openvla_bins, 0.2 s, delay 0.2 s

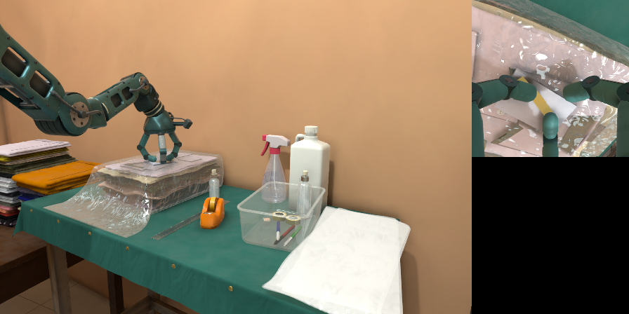R -226 18 1057, 3 98 22, -67 18 -72, 34, tips 0 -25 136, 21 12 136, -22 13 136. Camera 351, 0 -98 -21

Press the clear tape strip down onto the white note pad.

128 128 128 128 128 128 58 128 129 128 128 128 128 128 128 128
